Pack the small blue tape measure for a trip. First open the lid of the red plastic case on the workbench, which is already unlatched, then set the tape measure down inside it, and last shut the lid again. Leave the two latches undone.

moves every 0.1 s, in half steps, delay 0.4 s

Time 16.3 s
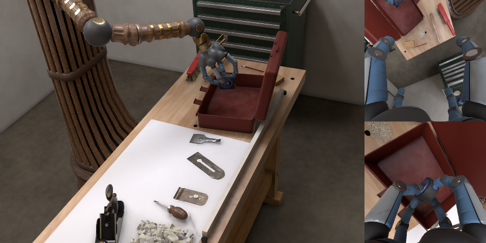C537 R527764669541591496488501401025t500479677i542500678m500524678r462500678e402675631 L557669752500600499401500516196t500610679i610500679m500390679r390500679e454611738

R497570501e512544533
R496550503e509532527
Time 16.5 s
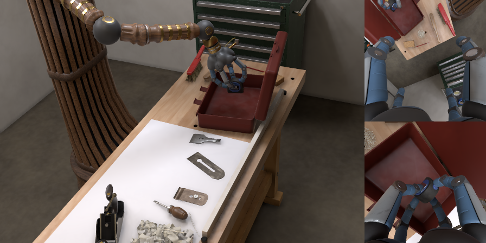C537 R535770666540591492478501402025t500479677i542500678m500524678r462500678e409677637 L557669752500600499401500516196t500610679i610500679m500390679r390500679e454611738

R496530503498500499500e510520521
R496510503
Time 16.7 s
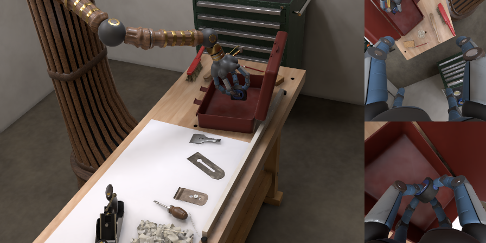C537 R537780665540591490475501403025t500479677i542500678m500524678r462500678e412682642 L557669752500600499401500516196t500610679i610500679m500390679r390500679e454611738

hold
hold
